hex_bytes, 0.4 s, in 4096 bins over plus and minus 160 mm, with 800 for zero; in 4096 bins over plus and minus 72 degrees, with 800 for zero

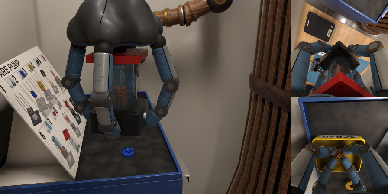R -126 352 1139, 0 100 0, -63 1 -77, 27, tips 0 -24 179, 24 0 179, 0 23 179, -24 0 179. L -40 155 392, 0 100 0, 19 0 98, 65, tips 0 41 179, 42 0 178, 0 -43 178, -43 1 178. Base. Camera 382, -1 31 95, 100 2 0

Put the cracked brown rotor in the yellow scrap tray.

8037F881B800800800D788007D180B84280881080D82D8067C67FE811800800800800800800BE2800800800800800800800800800800800800800800800
